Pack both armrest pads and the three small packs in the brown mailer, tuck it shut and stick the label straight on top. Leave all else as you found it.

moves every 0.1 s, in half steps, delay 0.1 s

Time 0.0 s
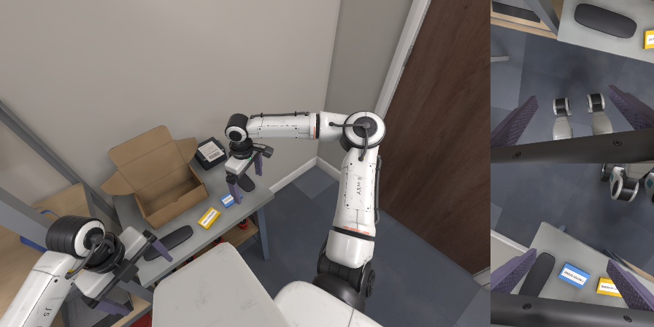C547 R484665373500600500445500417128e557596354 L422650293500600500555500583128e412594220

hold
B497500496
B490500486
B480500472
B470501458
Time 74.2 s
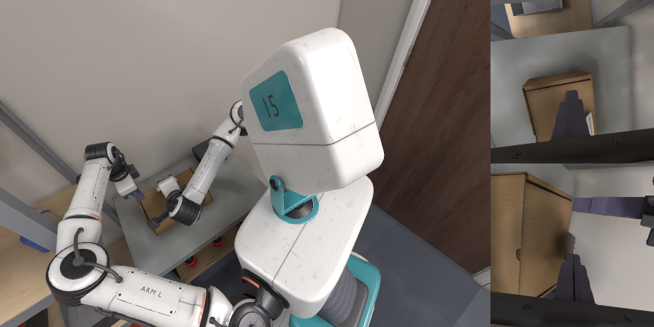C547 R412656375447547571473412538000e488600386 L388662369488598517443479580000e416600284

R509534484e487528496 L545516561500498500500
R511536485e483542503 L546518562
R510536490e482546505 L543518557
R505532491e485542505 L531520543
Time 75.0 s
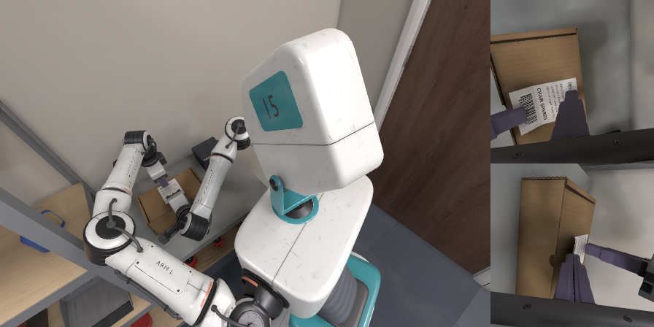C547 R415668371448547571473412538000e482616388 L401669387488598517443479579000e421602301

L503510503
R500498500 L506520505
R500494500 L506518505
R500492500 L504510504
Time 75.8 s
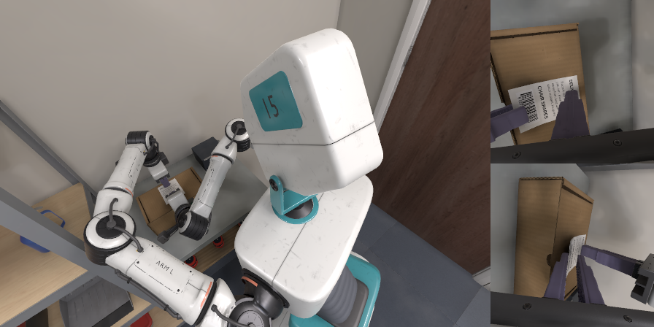C547 R415666371448547571473412538016e482617389 L403669387488598517443479579000e421602302

R514496485 L527510462
R530494471499500499507e500488486 L513526480e495496482
R555492491497500497500e513462507 L504524493
R579490530494500495518e535432538
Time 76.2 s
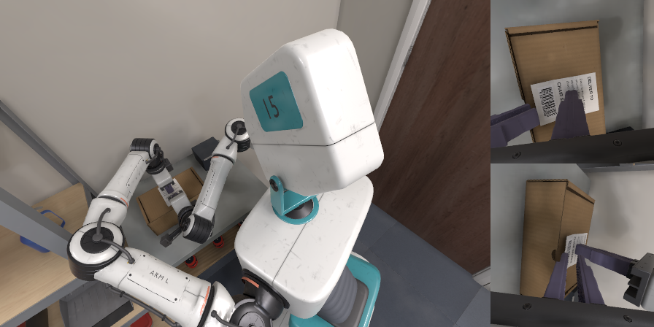C547 R420665367448548571472412539016e482616387 L408671381487598518443478579000e419599294

R594486558488500492500e559410560 L504498496
R600478563484502488538e583394564 L505484491
R600458555478502482500e605390563 L518482475
R592438539471502478525e613420573 L530490459
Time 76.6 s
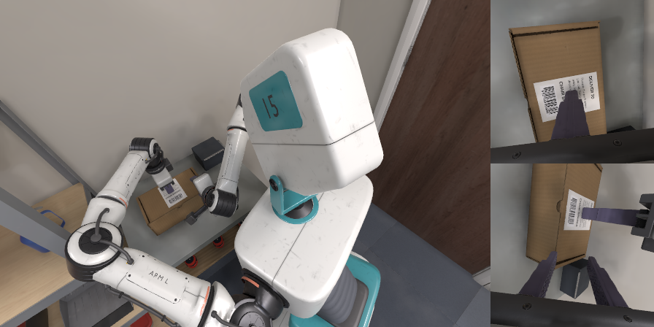C547 R440661379451557566466418546064e494597398 L409669379488598517443479579000e419598293

R574438526472502480500 L527510465
R553452517480502484500e572478548 L512526481
R529472510488502489500e545484520 L503524494
R510488504
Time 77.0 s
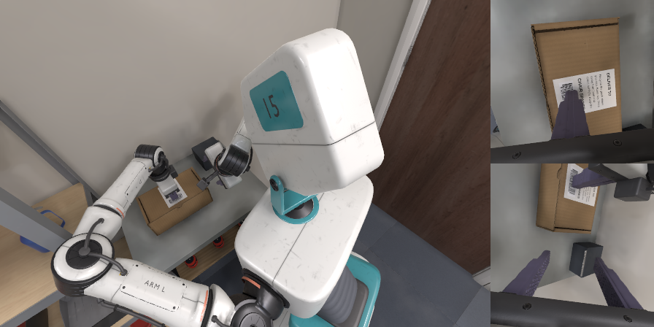C547 R454649384459573554457432559080e515586412 L413672373488598517443479579000e419596287

hold
hold
R500500500500500500500 L500486497
L500462497499500499528
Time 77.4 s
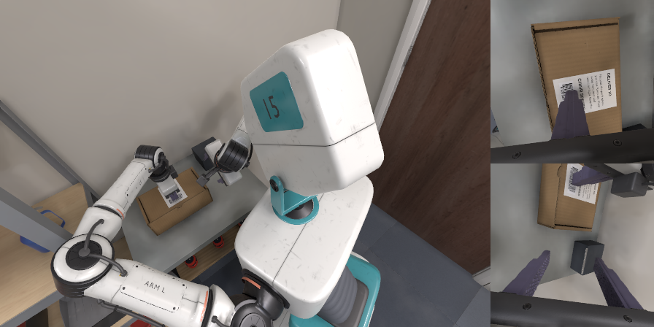C547 R455649384460574554456433560080e517585413 L413672373488598517443479579000e418597287

L499432499
L496414496500498500540
L494404495500500500540
L494402495500500500540e523466499
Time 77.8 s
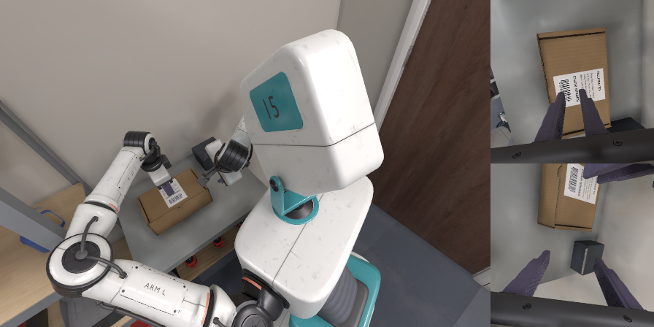C547 R455649384460574554456433560080e517585413 L413656372488598517442479579036e421593286

L494418495499500501536
L496442496
L499472499500500500500
L500492500
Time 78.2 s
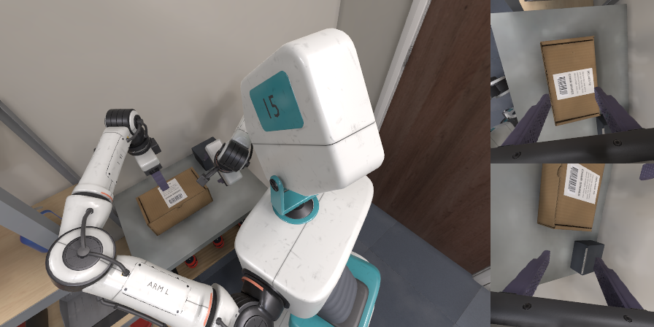C547 R455649384460574554456433560080e517585413 L412640371488598517442479579080e425587286

hold
hold
hold
hold
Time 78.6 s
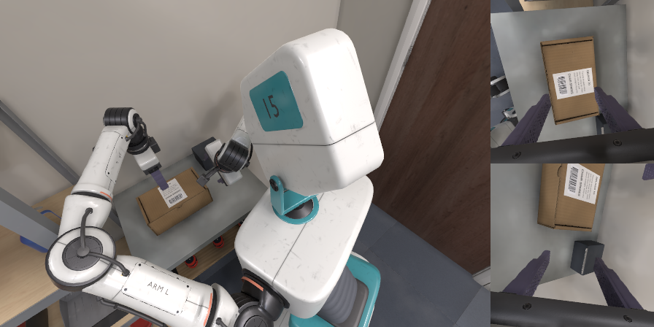C547 R455649384460574554456433560080e517585413 L412640371488598517442479579080e425587286

hold
hold
hold
hold
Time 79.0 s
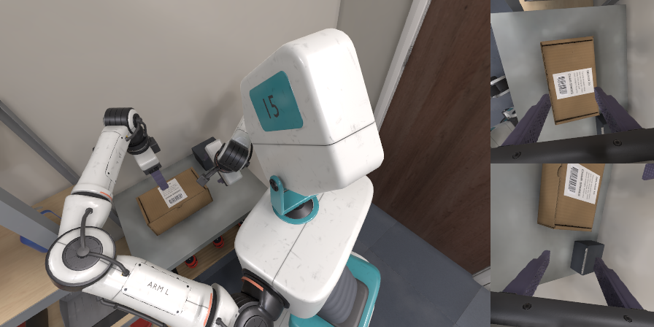C547 R455649384460574554456433560080e517585413 L412640371488598517442479579080e425587286

done
